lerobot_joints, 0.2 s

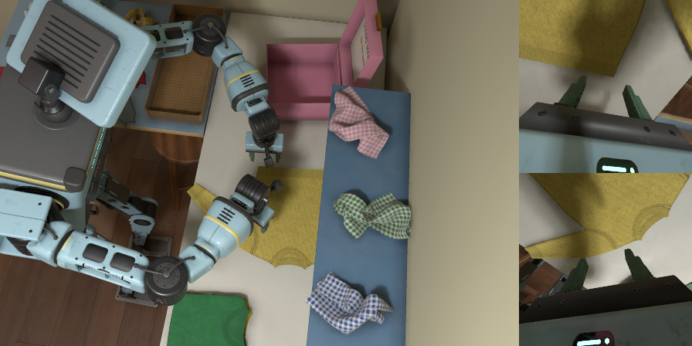R joints 99 16 -93 80 84 -84 5, 519 -54 931, 0 0 -100, 86 -52 -1, 67. L joints 96 33 -97 87 80 -77 -31, 521 182 875, 1 1 -100, -100 -6 -1, 67. Torso joints 477. Base. Camera 623 -610 2399, -7 43 -90, 99 13 -1
{"right_j1.pos": 99.3, "right_j2.pos": 16.4, "right_j3.pos": -92.6, "right_j4.pos": 80.2, "right_j5.pos": 84.0, "right_j6.pos": -84.0, "right_j7.pos": 5.4, "right_grip.pos": 61, "left_j1.pos": 95.9, "left_j2.pos": 33.1, "left_j3.pos": -96.9, "left_j4.pos": 87.0, "left_j5.pos": 80.5, "left_j6.pos": -76.8, "left_j7.pos": -31.2, "left_grip.pos": 61, "t1.pos": 477.0, "forward.pos": 0.0, "left.pos": 0.0, "turn_left.pos": 0.0}

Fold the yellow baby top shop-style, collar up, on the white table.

{"right_j1.pos": 96.4, "right_j2.pos": 16.6, "right_j3.pos": -94.2, "right_j4.pos": 76.2, "right_j5.pos": 82.3, "right_j6.pos": -80.7, "right_j7.pos": -6.3, "right_grip.pos": 57, "left_j1.pos": 95.1, "left_j2.pos": 31.4, "left_j3.pos": -98.5, "left_j4.pos": 83.7, "left_j5.pos": 80.5, "left_j6.pos": -74.5, "left_j7.pos": -32.4, "left_grip.pos": 57, "t1.pos": 476.8, "forward.pos": 0.1, "left.pos": -0.2, "turn_left.pos": 0.0}
